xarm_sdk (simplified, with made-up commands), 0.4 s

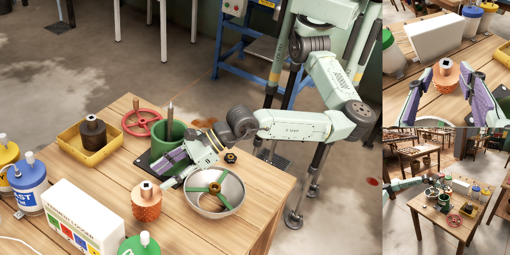R 937 -78 133, 69 -47 -55, -57 -82 0, 50. Base. Camera 1479 342 902, -63 -41 -66, -58 81 6
arm.set_servo_cartesian([937.1, -77.8, 133.3, 180.0, -56.8, -34.4])
arm.set_gripper_position(357)
base.move(0.0, 0.0, 0.0)

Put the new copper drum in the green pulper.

arm.set_servo_cartesian([966.8, -97.4, 109.0, 179.9, -56.9, -33.9])
base.move(0.1, 0.0, 0.0)
